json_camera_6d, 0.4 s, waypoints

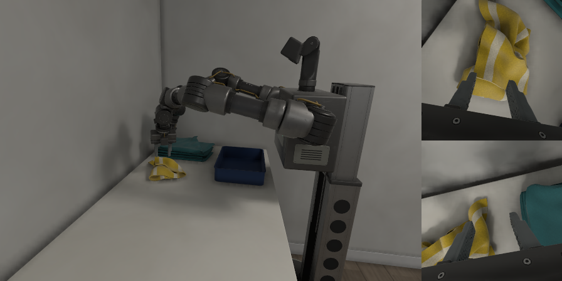R -269 11 1350, -45 84 30, 14 -27 95, 56. L -225 61 1181, -12 83 54, 95 -5 29, 48. Base. Camera 503, 3 -96 -27
{"right": {"position": [-0.269, 0.011, 1.350], "rotation": [-0.884, -0.467, -0.005, 0.137, -0.269, 0.953], "gripper": 0.056}, "left": {"position": [-0.225, 0.061, 1.181], "rotation": [-0.270, -0.552, 0.789, 0.955, -0.049, 0.293], "gripper": 0.048}, "base": [0.000, 0.000, 0.000]}

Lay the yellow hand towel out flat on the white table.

{"right": {"position": [-0.269, 0.011, 1.350], "rotation": [-0.884, -0.467, -0.005, 0.137, -0.269, 0.953], "gripper": 0.056}, "left": {"position": [-0.225, 0.086, 1.202], "rotation": [-0.270, -0.552, 0.789, 0.955, -0.049, 0.293], "gripper": 0.048}, "base": [0.000, 0.000, 0.000]}
